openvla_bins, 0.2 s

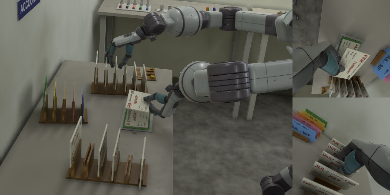R -137 -156 2138, -28 88 39, -96 -23 -18, 15, tips 22 40 153, 33 76 154, 9 76 154. L 5 19 1912, -76 -16 64, -9 -93 -34, 0, tips 21 -47 153, 30 -65 155, 6 -67 154. Base. Camera 907, 8 -90 -42

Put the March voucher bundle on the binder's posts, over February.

128 128 128 128 128 128 33 128 128 128 128 128 128 128 128 128 128 128 128 128 128 128 0 128 128 128 128 128 128 128 128 128 128 128 128
